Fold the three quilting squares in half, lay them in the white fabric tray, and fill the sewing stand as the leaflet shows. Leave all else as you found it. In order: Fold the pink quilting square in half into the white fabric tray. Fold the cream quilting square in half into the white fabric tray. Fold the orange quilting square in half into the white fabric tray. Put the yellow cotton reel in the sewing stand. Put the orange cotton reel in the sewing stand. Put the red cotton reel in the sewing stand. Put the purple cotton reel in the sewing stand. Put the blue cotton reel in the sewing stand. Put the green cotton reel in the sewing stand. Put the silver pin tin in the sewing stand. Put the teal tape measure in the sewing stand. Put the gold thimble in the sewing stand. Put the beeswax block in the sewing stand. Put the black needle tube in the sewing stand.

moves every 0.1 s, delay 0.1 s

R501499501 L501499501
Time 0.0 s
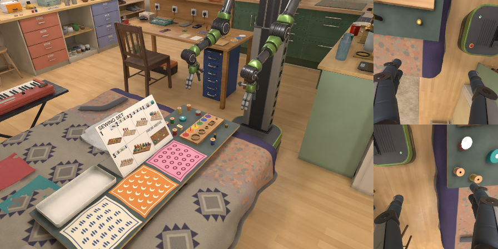C534 R511718700500600500443500418126t500425646i512574647m488574647e559631743 L595714622500600500557500582126t500575645i512426647m488426647e637618664

B503503500
B512509500
B523518500
B533526500
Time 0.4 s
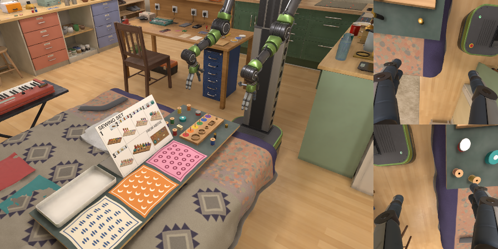C534 R511718698500600500443500418126t500425646i512574647m488574647e559631741 L595714619500600500557500582126t500575645i512426647m488426647e637618661

B541533500
B546537500
B548538500
B545536500
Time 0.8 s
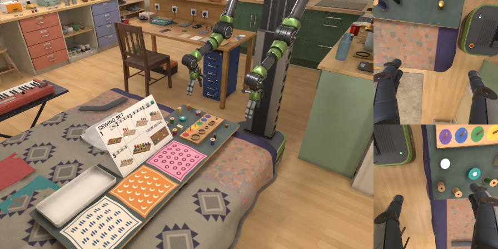C534 R513718673500600500443501418126t500425646i512574647m488574647e560631719 L597715595500600500557500582126t500575645i512426647m488426647e638617640

B540531500
B531525500
B521517500
B510508500
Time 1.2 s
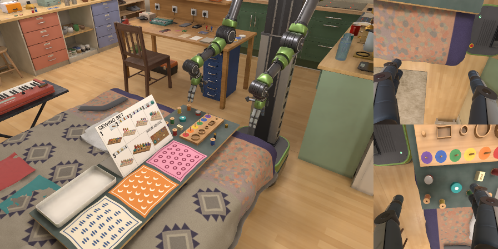C534 R515718653500600501443501418126t500425646i512574647m488574647e562631698 L598715574500600501557499582126t500575645i512426647m488426647e640619619

B502506500
B499515501
B499529500
B500541500
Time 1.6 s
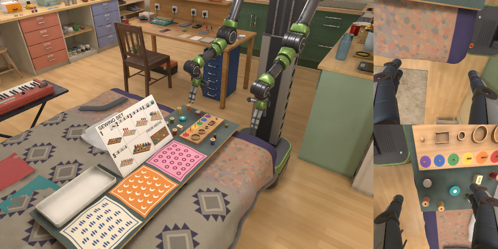C534 R517718651501600500443500418126t500425646i512574647m488574647e565632694 L601714572501600500557500582126t500575645i512426647m488426647e643619614

B501551500
B501559500
B500563500
B500563500
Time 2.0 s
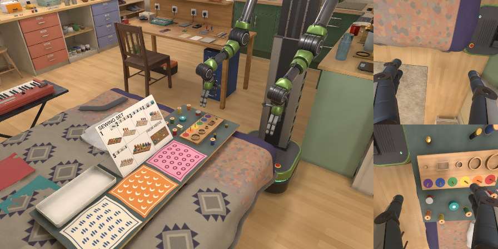C534 R537718636500600501443501418126t500425646i512574647m488574647e581631681 L620715558500600500557499582126t500575645i512426647m488426647e659618602

B500559500
B500553500
B500545500
B500535500
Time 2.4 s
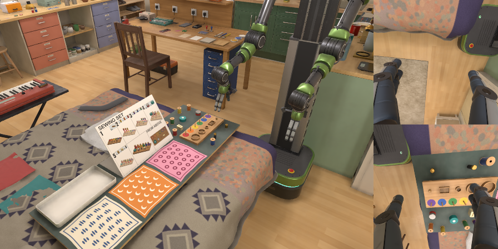C534 R557718623500600500443500418126t500425646i512574647m488574647e602631667 L641715544500600500557500582126t500575645i512426647m488426647e680618588

B500522500
B500509500
hold
hold
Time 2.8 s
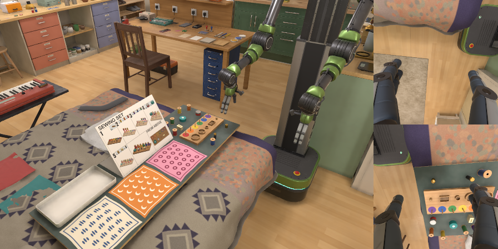C534 R564718618500600501443500418126t500425646i512574647m488574647e611631661 L647715539500600501557500582126t500575645i512426647m488426647e689618582

hold
hold
hold
hold
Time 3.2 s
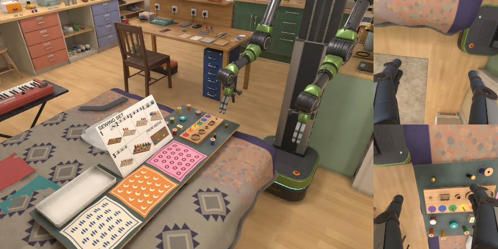C534 R562718619500600500443500418126t500425646i512574647m488574647e610631662 L646714541500600500557500582126t500575645i512426647m488426647e688618582

hold
hold
hold
hold
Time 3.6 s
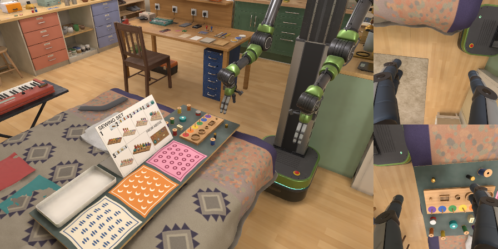C534 R563718619500600500443500418126t500425646i512574647m488574647e611631661 L647715540500600500557500582126t500575645i512426647m488426647e688618582

B500502497
B500507491
B500512483
B500517476
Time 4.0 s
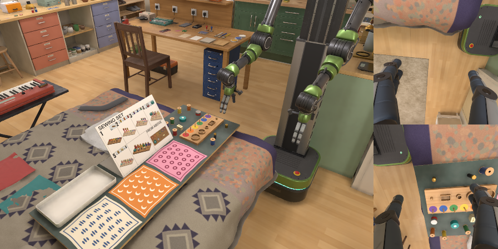C534 R563718620500600500442500419126t500425646i512574647m488574647e611631662 L645714540500600500558500581126t500575645i512426647m488426647e688618581

B501522469
B501527463
B501530457
B501534451
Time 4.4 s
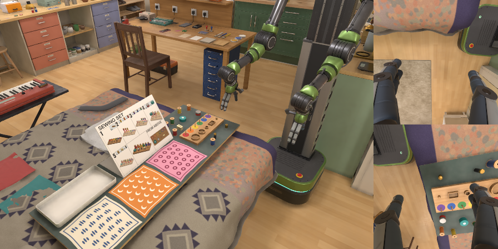C534 R567718627500600500434500425126t500425646i512574647m488574647e618631664 L641715539500600500566500575126t500575645i512426647m488426647e687618577

B502538445
B503543439
B503546434
B503549430
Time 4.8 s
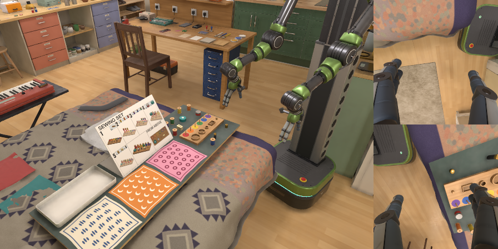C534 R573718639500600500423500437126t500425646i512574647m488574647e629631666 L632714540500600500577500563126t500575645i512426647m488426647e684618569

B503551427
B504554423
B504556420
B504558417
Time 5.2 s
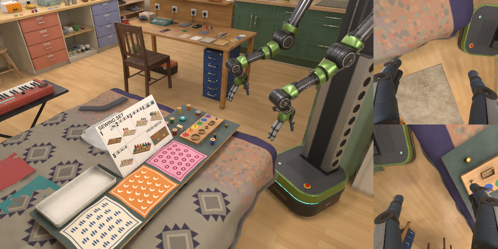C534 R586718652500600500411500455126t500425646i512574647m488574647e646631666 L621714542500600500589500545126t500575645i512426647m488426647e679618560

B505559416
B505560414
B505560414
B505560413
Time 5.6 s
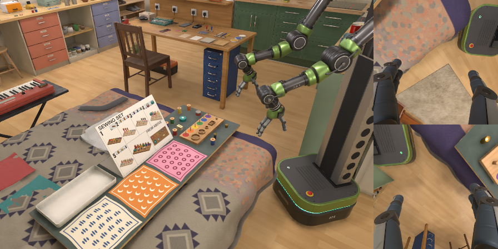C534 R603718663500600500402500479126t500425646i512574647m488574647e664631662 L609714548500600500598500521126t500575645i512426647m488426647e669618551

B505560414
B504560415
B504558417
B504556419
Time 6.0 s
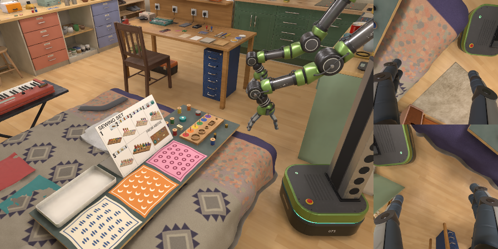C534 R622718669500600500400500504126t500425646i512574647m488574647e681631653 L599714557500600500600500496126t500575645i512426647m488426647e658618544

B504555422
B504553425
B504550428
B503546433
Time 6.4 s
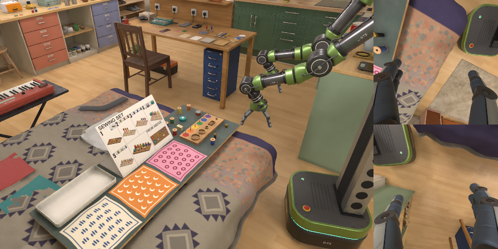C534 R640718671500600500404500527126t500425646i512574647m488574647e694631641 L592714566500600500596500473126t500575645i512426647m488426647e647618541

B502543438
B502540443
B502536448
B501532454
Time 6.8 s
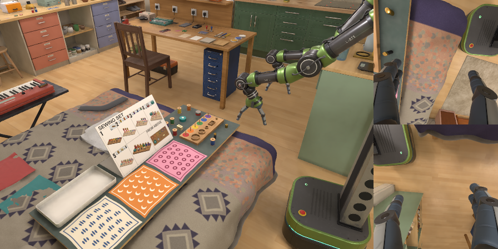C534 R654718669500600500410500544126t500425646i512574647m488574647e703631630 L589715575500600500590500456126t500575645i512426647m488426647e637618540

B501528461
B501523467
B501518474
B500513481
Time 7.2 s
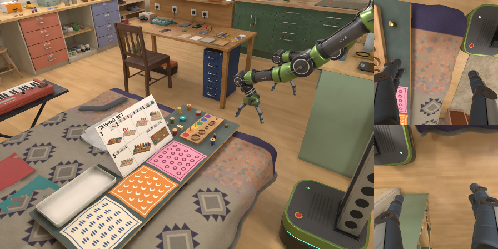C534 R663718667500600500416500554126t500425646i512574647m488574647e707631622 L587715580500600500584500446126t500575645i512426647m488426647e631618540

B500509488
B500504494
B500504499
B501510500
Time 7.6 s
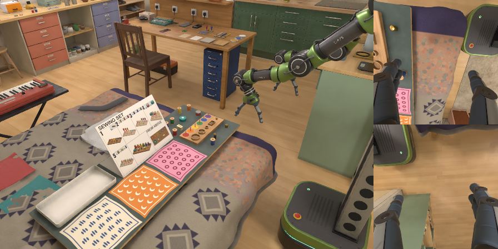C534 R665718666500600500417500556126t500425646i512574647m488574647e708631619 L587715582500600500583500444126t500575645i512426647m488426647e629618541

B503519500
B505528500
B506536501
B506544500
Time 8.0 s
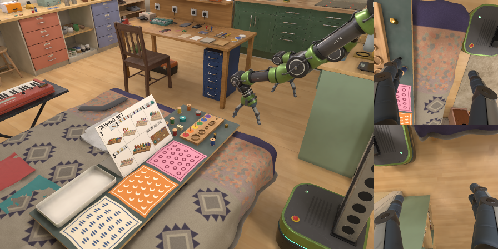C534 R659718660500600499417500556126t500425646i512574647m488574647e703631614 L581714576500600499583500444126t500575645i512426647m488426647e624618535

B507550500
B508556500
B510562497
B510565499
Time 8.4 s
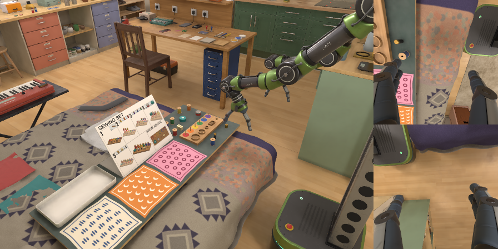C534 R644719646500600499417501556126t500425646i512574647m488574647e690632597 L565715562500600499583499444126t500575645i512426647m488426647e611619519

B510567501
L503496490 B510570502
B511571501
L503498500 B511570500
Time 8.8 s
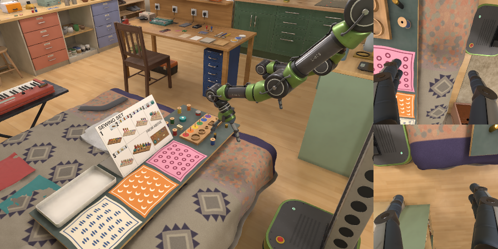C534 R624717621500600500417500556126t500425646i512574647m488574647e672633574 L545714536500600500583500444126t500575645i512426647m488426647e593621495

B511568500
L503498499 B511566500
B510564500
B509560500
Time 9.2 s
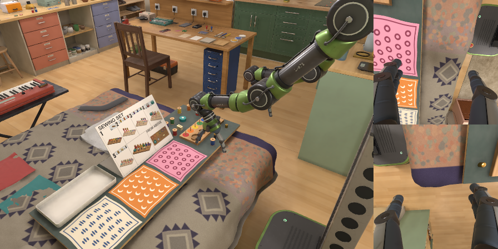C534 R604718601500600499417501556126t500425646i512574647m488574647e651633553 L525714517500600499583499444126t500575645i512426647m488426647e573622473

B508556500
B508552499
B507545500
B505535501
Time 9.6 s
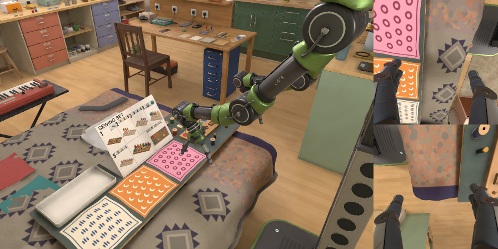C534 R586718583501600500417501556126t500425646i512574647m488574647e636633534 L509717497503600498583497444126t500575645i512426647m488426647e558623455

R508499500 L501485508 B503526500
L489480516505500506500 B502518500
R502501500 L482479518506500507500 B502511500
L481481517
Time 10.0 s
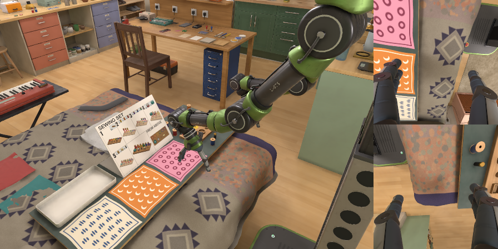C534 R581717575500600500417500556126t500425646i512574647m488574647e628634524 L505716488503600497583496444126t500575645i512426647m488426647e551624444

hold
L493487509503500504500
hold
L493486507
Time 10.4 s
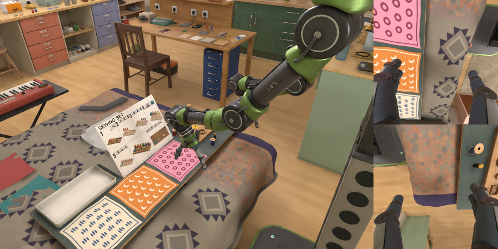C534 R580718575500600500417500556126t500425646i512574647m488574647e627634524 L502715490502600498583498444126t500575645i512426647m488426647e550624444

hold
L489487508504500504500
hold
hold
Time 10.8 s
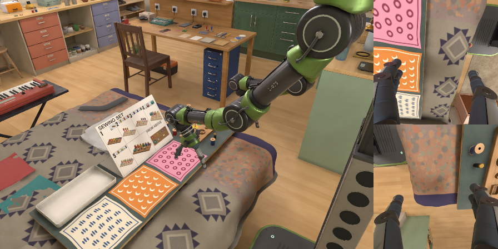C534 R580718575500600500417500556126t500425646i512574647m488574647e627634524 L502714491501600499583499444126t500575645i512426647m488426647e550624444

hold
hold
hold
hold
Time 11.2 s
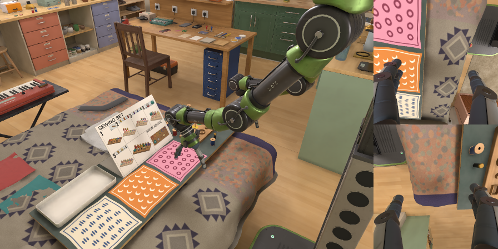C534 R580718575500600500417500556126t500425646i512574647m488574647e627634524 L502714490501600499583499444126t500575645i512426647m488426647e550624444

R500499499500498500500t500506500i500494500m500494500 L494489506503503504500t500493500i500507500m500507500
R499498500500495500500t500512500i500488500m500488500 L494488506503506503500t500488500i500512500m500512500
R497497502500490500500t500511500i500489500m500489500 L494488506503511503500t500488500i500512500m500512500
R495496503500486500500t500511499i500490499m500490499 L493487506503514503500t500489500i500511500m500511500
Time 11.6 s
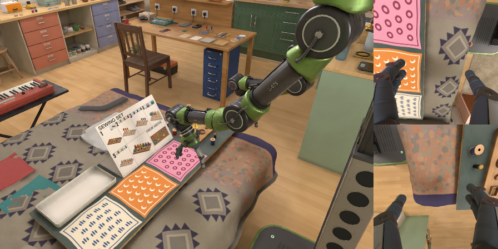C534 R580717575500600500416501554114t500434646i512565647m488565647e627634524 L502714490501600499580499440114t500566646i512435647m488435647e550624444

R492495504500482500500t500511499i500489499m500489499 L492487507503518504500t500489500i500511500m500511500
R491495505500479500500t500511500i500489500m500489500 L491486508503522504500t500489500i500511500m500511500
R490494505500476500500t500512500i500488500m500488500 L490486508503524504500t500489500i500511500m500511500
R489494504500475500500t500503500i500498500m500498500 L490486509503525503500t500489500i500510500m500510500
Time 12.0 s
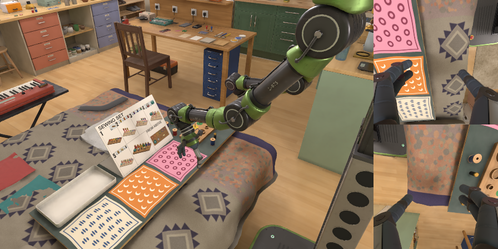C534 R577716577500600499407501536088t500447645i512552647m488552647e625633524 L502714491501600499566499425088t500553646i512448647m488448647e551624445

R488494504501475500500t500511500i500492500m500492500 L490486510503525503500t500494500i500504500m500504500
R488494503501475500500t500505500i500495500m500495500 L489486511503525503500t500499500i500502500m500502500
R488494503501475500500 L488485511503525504500t500496500i500504500m500504500
R488494503500475500500t500507500i500494500m500494500 L488485512503525504500t500486498i500511499m500511499
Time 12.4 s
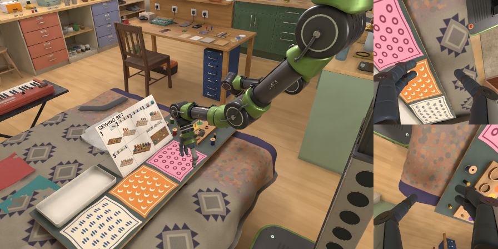C534 R573714579501600500400501508072t500456646i512545647m488545647e622632524 L500713492501600499543499410075t500546646i512454647m488454647e552623447

R487494503500474500500t500501500i500499500m500499500 L488485512503525504500t500497500i500502500m500502500
R487494502500474501500t500499500 L487486513503525503500t500503500
R486494501500475500500 L486486514503526503500
R486494500500475500500 L486486514503526503500
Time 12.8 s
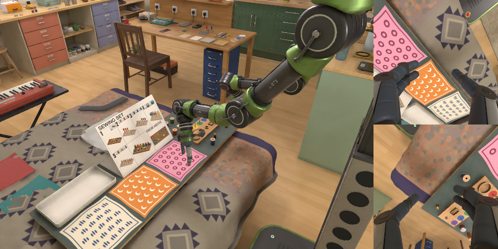C534 R568712580500600499402500479068t500457646i512542647m488542647e621632523 L498712494501600499516499401067t500542646i512458647m488458647e553623448

R485495500501475500500 L486486514503525503500t500501500
R485496499501475501500 L486486514503525504500
R485498499500475500500 L485487515503525504500
R485499499500475500500 L485488516503525504500
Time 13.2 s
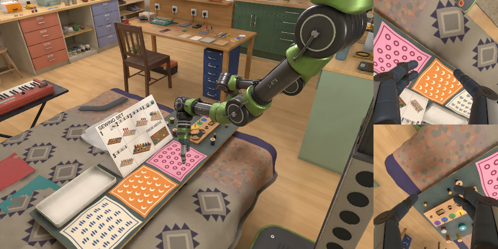C534 R562711580500600500412500453070t500456646i512543647m488543647e620632522 L495711497501600499487500401070t500544646i512457647m488457647e553623450

R484499498500475500500 L485488516503525503500
R484500497501475501500 L485488516503525503500
R483500496500475501500 L484487516503525503500
R483500495500475501500 L484487517503525504500
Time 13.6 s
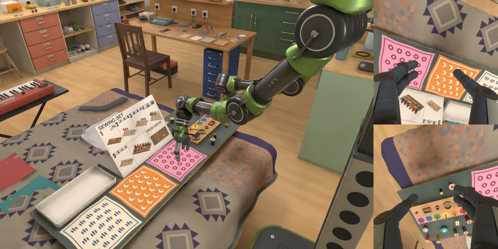C534 R557711580500600500429500430070t500456646i512543647m488543647e619632520 L492711500501600499460500408070t500544646i512457647m488457647e554622451

R482499495500475500500 L485487517503525504500
R482499495501475500500 L485487517503526504500
R481500494501474500500 L485487517503526503500
R481500494501474501500 L485487517503525503500
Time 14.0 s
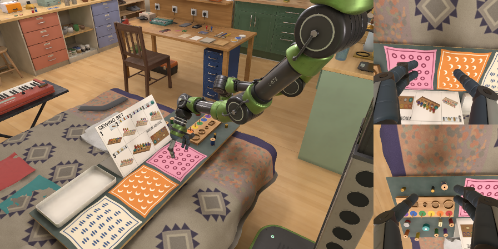C534 R550711579501600500451500413070t500456646i512543647m488543647e618632519 L488711504500600499436499424070t500544646i512457647m488457647e554622452

R481500493500475501500 L486487517503525503500
R480499492500475501500 L487487517503525503500
R480499491500475500500 L487487517503525503500
R479499491500475500500 L487487517503525503500
